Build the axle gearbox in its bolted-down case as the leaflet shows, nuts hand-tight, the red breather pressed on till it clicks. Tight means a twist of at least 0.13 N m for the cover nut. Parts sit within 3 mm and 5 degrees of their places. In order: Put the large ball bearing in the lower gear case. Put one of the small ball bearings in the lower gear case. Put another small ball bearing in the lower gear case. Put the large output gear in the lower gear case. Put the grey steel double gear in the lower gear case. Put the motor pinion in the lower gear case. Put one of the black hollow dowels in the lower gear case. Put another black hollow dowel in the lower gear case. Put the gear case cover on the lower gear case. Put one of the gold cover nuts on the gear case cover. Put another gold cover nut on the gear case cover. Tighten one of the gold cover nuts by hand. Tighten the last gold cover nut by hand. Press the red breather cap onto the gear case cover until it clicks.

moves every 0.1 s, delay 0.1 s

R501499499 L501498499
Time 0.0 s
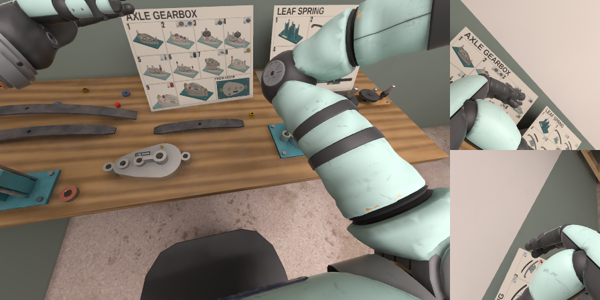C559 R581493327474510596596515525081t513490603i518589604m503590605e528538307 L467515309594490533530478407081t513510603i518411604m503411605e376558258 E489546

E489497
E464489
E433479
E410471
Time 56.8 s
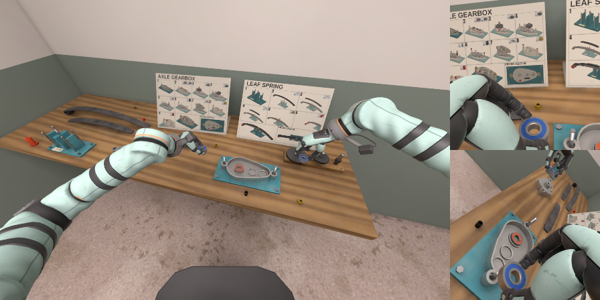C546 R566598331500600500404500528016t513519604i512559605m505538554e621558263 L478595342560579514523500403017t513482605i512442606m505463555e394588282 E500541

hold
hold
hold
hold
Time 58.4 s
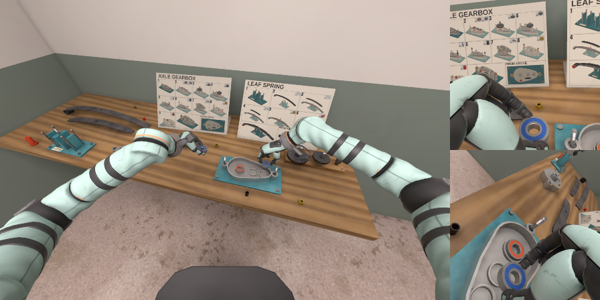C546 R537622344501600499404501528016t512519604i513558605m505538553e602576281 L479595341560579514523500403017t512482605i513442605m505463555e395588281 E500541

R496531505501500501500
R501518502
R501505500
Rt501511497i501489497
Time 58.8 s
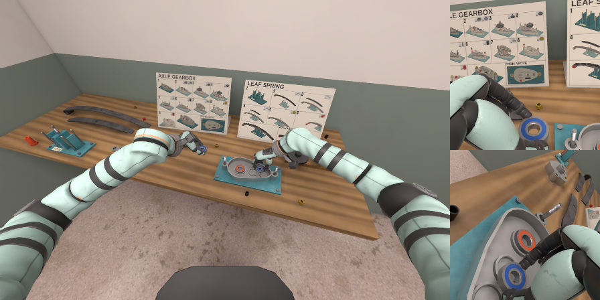C547 R536631345500600499404500528016t512520604i513558605m505538553e599581281 L479595341560579514523500403017t512482605i513442605m505463555e395588281 E500541

R500498498501500500500t501507499i501493499 Lt502494499
Rt501506499i501495499
Rt501506499m500500501
hold
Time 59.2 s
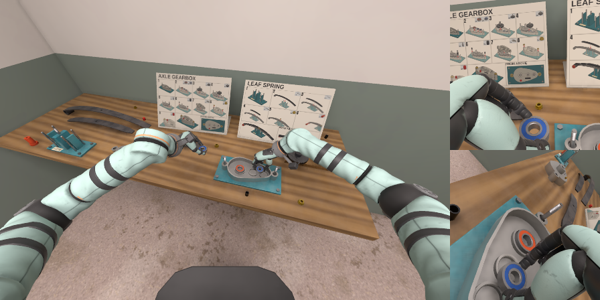C546 R537631345500600500404500528016t512519604i513559605m505538553e599581280 L479595341560579514523500403017t513482605i513442605m505463555e395588281 E500541

hold
R499499500
hold
R500498500
hold
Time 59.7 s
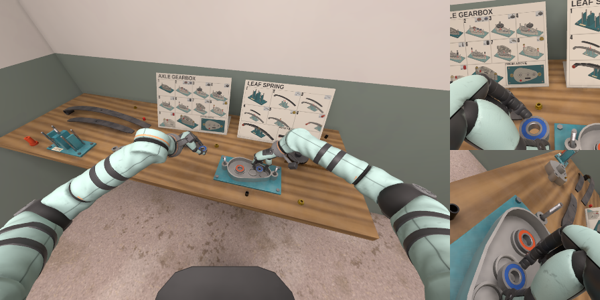C546 R536631346500600500404500528016t513519604i513559605m505538554e599581281 L479595341560579514523500403017t513482605i513442605m505463555e395588281 E500541

hold
hold
R500502498
R500506498
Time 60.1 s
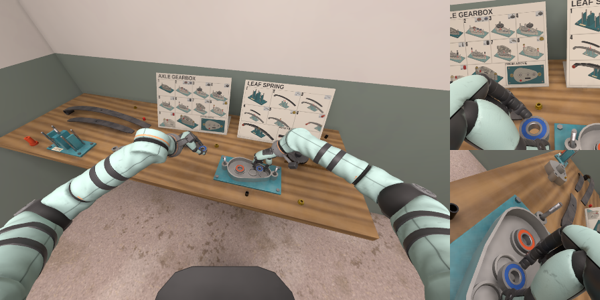C546 R536632346500600500404500528016t513519604i513559605m505538554e599581281 L479595341560579514523500403017t513482605i513442605m505463555e395588281 E500541

R500508498
R500508499
R499505499
R499501499
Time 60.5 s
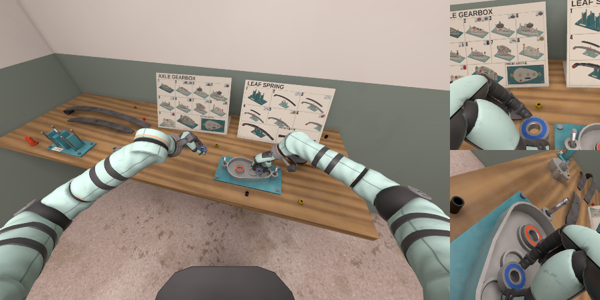C546 R536636346500600500404500528016t513519604i513559605m505538554e598583280 L479595341560579514523500403017t513482605i513442605m505463555e395588281 E500541

R500500499
hold
hold
hold
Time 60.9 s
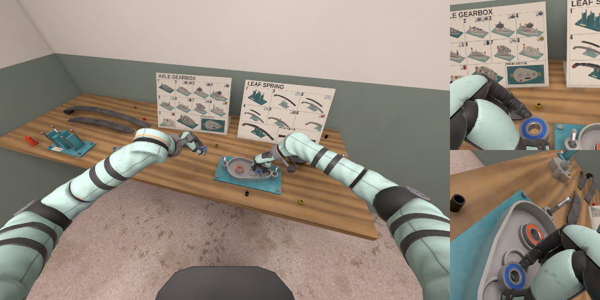C546 R536636346500600500404500528016t513519604i513559605m505538554e598584280 L479595341560579514523500403017t513482605i513442605m505463555e395588281 E500541

R500499499500498500500t501503499i500497499
R500499499500496500500t500499500i500499500
R499498499500495500500i500501500
R499498499500496500500t499499500i500502500
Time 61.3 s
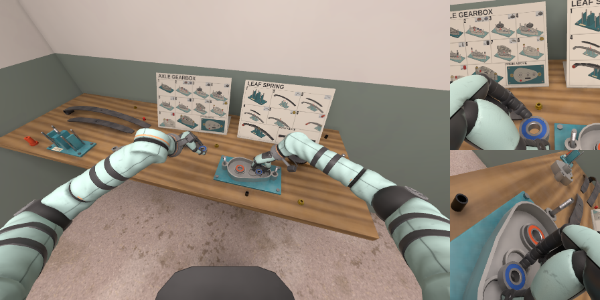C546 R536636346500600500403500523018t513518604i513559605m505538554e597584281 L479595341560579514523500403017t513482605i513442605m505463555e395588281 E500541

R500498499500498500500t500498500i500503500
Rt500497500i500503500
Rt500496500i500504500m500499503
Rm500499506
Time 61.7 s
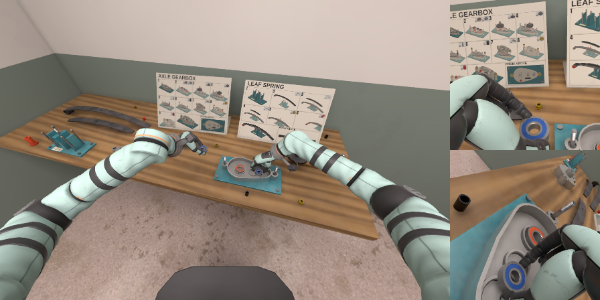C546 R536636346500600500402500521023t513515604i513563605m505537554e596584281 L479595341560579514523500403017t513482605i513442605m505463555e395588281 E500541

R500498499500499499500m500499506
R498497499498499492500m500500505
R497496499497500486500
R496495499496501484500m500500502
